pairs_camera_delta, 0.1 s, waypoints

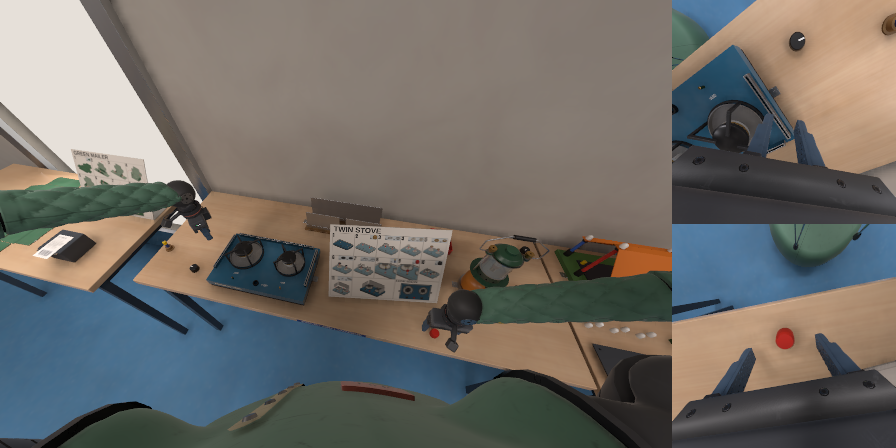R 348 359 759, 0 66 75, -98 -13 12, 84. L -508 39 888, 1 66 75, -56 -62 55, 30. Base. Head -4 49. Camera 858, 0 -66 -75

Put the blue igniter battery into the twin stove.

R: position x=+0 y=+0 z=+0 rotation rx=-0.4 ry=-0.1 rz=-0.1 | L: position x=-91 y=+1 z=+23 rotation rx=-0.4 ry=+0.5 rz=+1.4 | base forward=+0 left=+0 turn_left=+0.0 | head pan=+0.2 tilt=-0.5
